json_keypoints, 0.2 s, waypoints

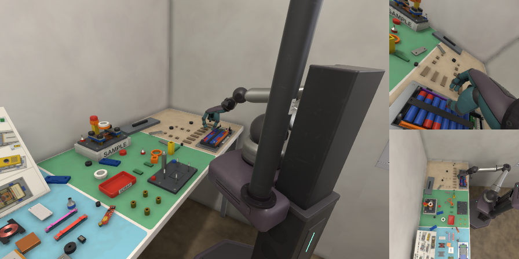R 477 -83 74, 6 11 -99, 90 43 11, 27, tips 15 26 124, 24 68 125, 7 68 125, -10 40 66, -22 39 60. Base. Camera -301 518 487, 77 -50 -41, -52 -85 6
{"arm": {"points": [469.6, -96.1, 193.2, 456.0, -92.9, 71.7, 498.4, -72.7, 76.6], "thumb": [14.9, 25.8, 124.2], "index": [23.9, 67.6, 125.1], "middle": [6.5, 68.2, 125.2], "ring": [-10.0, 40.3, 66.1], "little": [-21.6, 39.3, 59.9]}, "base": [0.0, 0.0, 0.000]}

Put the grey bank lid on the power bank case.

{"arm": {"points": [519.0, -48.8, 195.6, 504.2, -47.8, 74.2, 547.2, -27.5, 78.5], "thumb": [14.9, 25.3, 124.4], "index": [23.7, 67.3, 125.6], "middle": [6.4, 67.9, 125.0], "ring": [-10.0, 40.4, 66.1], "little": [-21.4, 39.4, 60.0]}, "base": [0.0, -0.1, 0.000]}
